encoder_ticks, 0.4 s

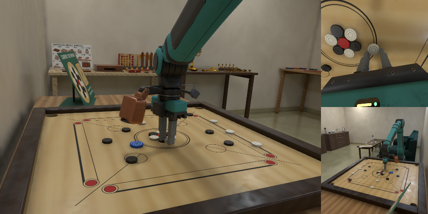R joints 4 13 106 0 61 -111, 740 -43 31, -1 0 -100, -96 -29 1, 30. Base. Camera 107 215 289, 91 -34 -23, -33 -94 5
2089,2197,3259,2047,2737,790,30,0,0,2048

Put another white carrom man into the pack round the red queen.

2080,2213,3241,2049,2736,797,27,0,0,2048
